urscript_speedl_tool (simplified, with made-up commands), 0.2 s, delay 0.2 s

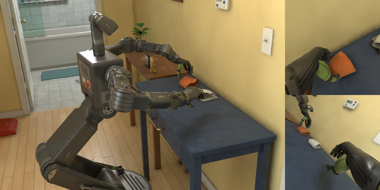R 224 653 1486, 39 77 50, 47 -64 61, 38, tips 15 20 124, 21 73 126, 4 73 125, -13 74 122, -28 76 109. L 239 680 1971, 12 99 5, -89 13 -43, 66, tips 15 -6 124, 21 -87 125, 4 -87 125, -13 -88 121, -27 -88 109. Base. Camera 896, -2 38 93, 100 5 0

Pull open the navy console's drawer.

right: speedl(in_tool([0.000, 0.000, 0.000, 0.00, 0.00, 0.00]), a=5)
right: rq_move(154)
right: set_thumb([0.000, 0.000, 0.000])
right: set_index([0.000, 0.000, 0.000])
right: set_middle([0.000, 0.000, 0.000])
right: set_ring([0.000, 0.000, 0.000])
right: set_little([0.000, 0.000, 0.000])
left: speedl(in_tool([0.005, 0.018, 0.105, -0.02, 0.02, 0.03]), a=5)
left: rq_move(79)
left: set_thumb([0.000, 0.000, 0.000])
left: set_index([0.000, 0.000, 0.000])
left: set_middle([0.000, 0.000, 0.000])
left: set_ring([0.000, 0.000, 0.000])
left: set_little([0.000, 0.000, 0.000])
set_base([0.000, 0.000, 0.00])
